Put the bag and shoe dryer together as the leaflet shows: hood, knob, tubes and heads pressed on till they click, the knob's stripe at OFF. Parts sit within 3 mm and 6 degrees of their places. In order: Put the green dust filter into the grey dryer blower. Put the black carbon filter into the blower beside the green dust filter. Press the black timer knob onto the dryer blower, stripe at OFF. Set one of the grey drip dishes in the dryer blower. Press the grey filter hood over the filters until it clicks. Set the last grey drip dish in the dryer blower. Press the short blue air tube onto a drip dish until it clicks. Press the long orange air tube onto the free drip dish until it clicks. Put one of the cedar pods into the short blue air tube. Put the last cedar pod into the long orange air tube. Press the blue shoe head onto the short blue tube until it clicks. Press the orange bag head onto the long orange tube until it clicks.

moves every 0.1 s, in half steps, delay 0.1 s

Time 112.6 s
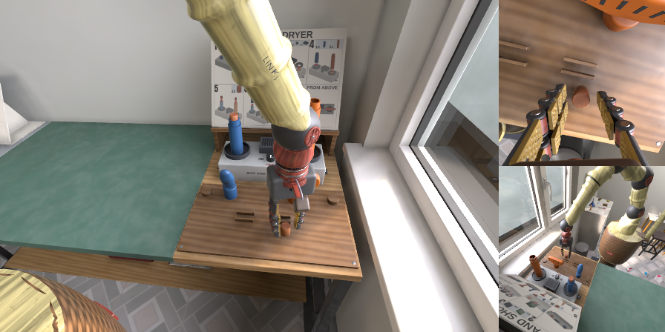C541 R518624336500600500599500514042e467470299

hold
R498498498
hold
hold
R496498499
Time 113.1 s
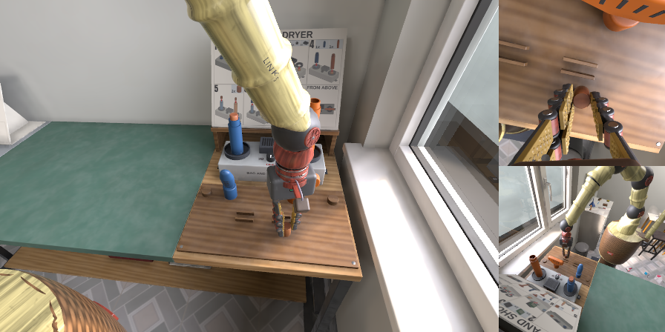C541 R518624336501600500599499514023e467471299

R496498499500500500492
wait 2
R496484499
R498468500
R504438511
R507416526
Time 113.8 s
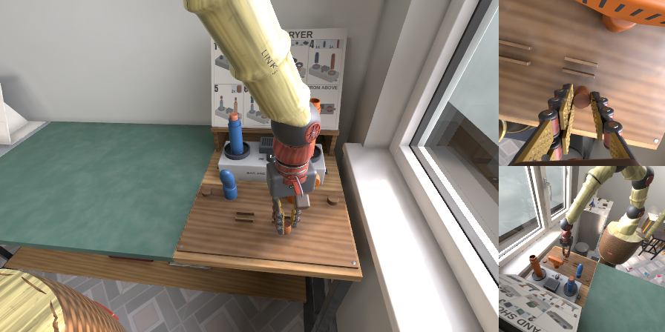C541 R518621336501600500599499514023e466469298

R517406550
R521408567
R528412577
R527412579
R528410577
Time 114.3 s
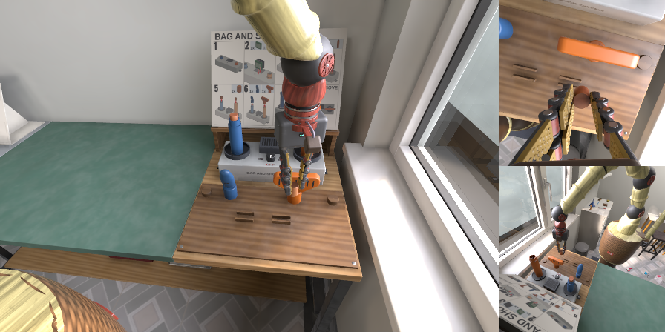C541 R524599351501600500599499514023e461462299

R526410576
R526410576
R525412578
R527410579
R527410579
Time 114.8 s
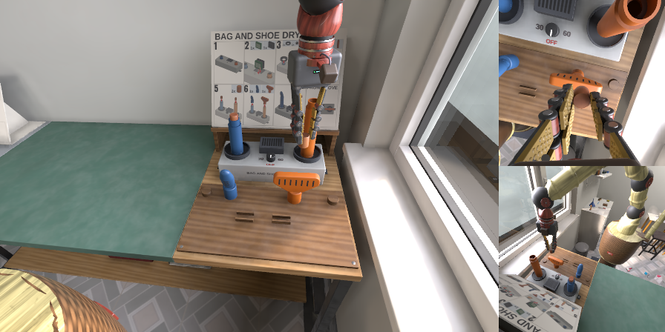C541 R531576371500600500599500514023e460462305

R526412576
R525418578
R527442579
R526474576
R518506554
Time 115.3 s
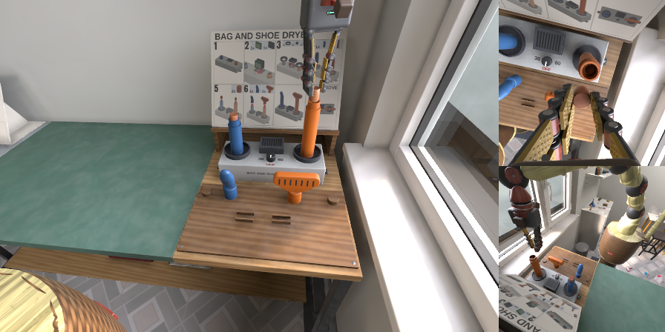C541 R539558391500600499599500514023e465470315

R509518528
R501512506
hold
hold
hold
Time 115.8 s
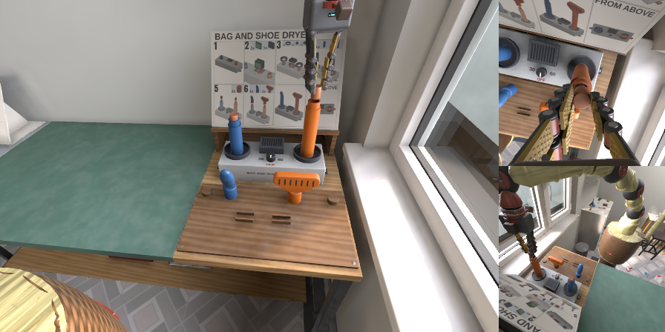C541 R541560397501600500599499514023e468478320

hold
hold
hold
hold
hold
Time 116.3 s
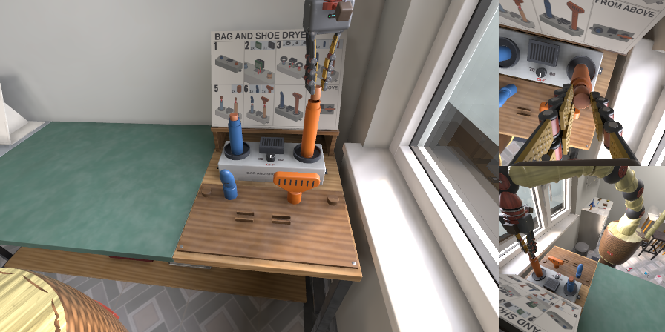C541 R541561397501600500599500514023e468478320

hold
hold
hold
R494496497
hold
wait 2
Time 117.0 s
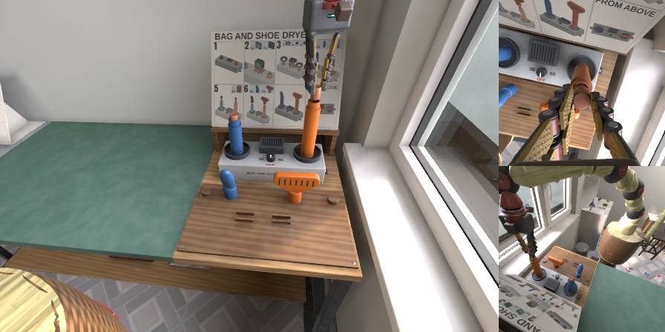C541 R541561397501600500599499514023e468478320

hold
R496500499
R496502499
R494504499
R496504497
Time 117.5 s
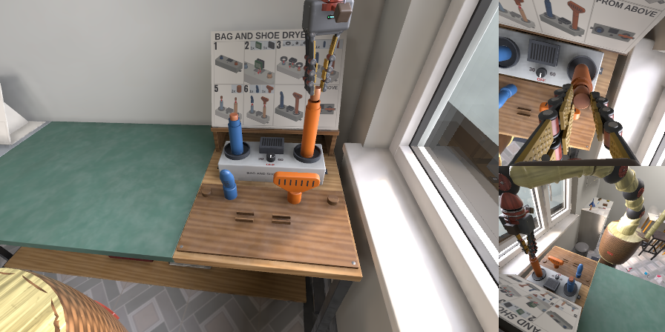C541 R541562397500600500599500514023e468478320

R496504497
R496506497
R496506499
R496506499
R496506499
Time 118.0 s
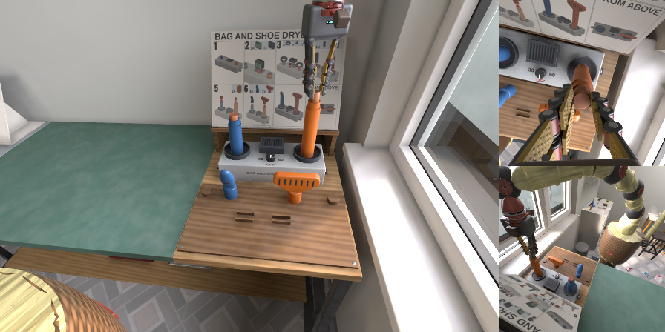C541 R540564397500600500599500514023e468478321

R496506497
R496506497
R496506497
R496506497
R496504497
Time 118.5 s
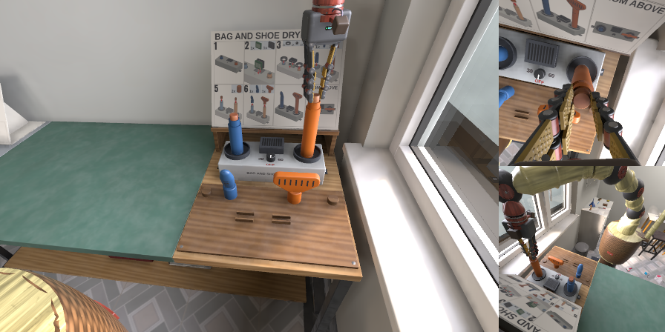C541 R540567397500600500599500514023e468479321

hold
hold
R498500500500500500512
hold
hold
R496500497
